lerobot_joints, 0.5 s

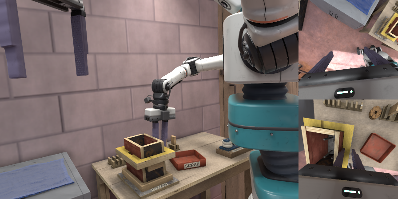R joints 88 34 -105 110 -100 71 -66, 414 -103 123, 5 6 -100, -59 -81 -8, 29. L joints -19 127 33 89 125 -98 18, 415 405 450, 0 0 -100, 0 -100 0, 128. Torso joints 388. Base. Camera 127 675 431, 38 -92 -12, -92 -38 -6
{"right_j1.pos": 87.6, "right_j2.pos": 33.7, "right_j3.pos": -104.9, "right_j4.pos": 109.6, "right_j5.pos": -99.5, "right_j6.pos": 71.4, "right_j7.pos": -66.2, "right_grip.pos": 23, "left_j1.pos": -19.1, "left_j2.pos": 127.1, "left_j3.pos": 32.7, "left_j4.pos": 88.9, "left_j5.pos": 125.0, "left_j6.pos": -98.2, "left_j7.pos": 18.3, "left_grip.pos": 100, "t1.pos": 387.7, "forward.pos": 0.0, "left.pos": 0.0, "turn_left.pos": 0.0}

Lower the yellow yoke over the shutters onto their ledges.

{"right_j1.pos": 93.5, "right_j2.pos": 35.5, "right_j3.pos": -101.9, "right_j4.pos": 112.7, "right_j5.pos": -93.5, "right_j6.pos": 75.4, "right_j7.pos": -66.2, "right_grip.pos": 28, "left_j1.pos": -19.1, "left_j2.pos": 127.1, "left_j3.pos": 32.7, "left_j4.pos": 88.8, "left_j5.pos": 125.0, "left_j6.pos": -98.2, "left_j7.pos": 18.2, "left_grip.pos": 100, "t1.pos": 387.4, "forward.pos": -0.1, "left.pos": 0.0, "turn_left.pos": 0.0}
